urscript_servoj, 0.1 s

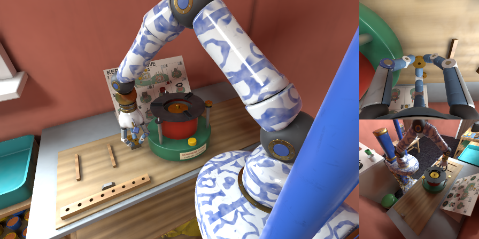R joints -23 40 10 99 -10 42 -18, 481 243 866, 0 0 -100, 56 83 0, 22, tips 0 -18 146, 16 9 146, -17 10 146. Torso joints 539. Base. Camera -107 336 1366, 73 -36 -58, -46 -89 -3
servoj([-0.3944, 0.6995, 0.1757, 1.7236, -0.1720, 0.7299, -0.3196])
rq_move(215)
set_thumb([0.000, -0.018, 0.146])
set_index([0.016, 0.009, 0.146])
set_middle([-0.017, 0.010, 0.146])
set_torso([0.539])
set_base([0.000, 0.000, 0.0000])

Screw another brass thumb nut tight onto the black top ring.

servoj([-0.3066, 0.6386, 0.3037, 1.7239, -0.2485, 0.8140, -0.6823])
rq_move(242)
set_thumb([0.000, -0.009, 0.142])
set_index([0.003, 0.002, 0.140])
set_middle([-0.004, 0.002, 0.139])
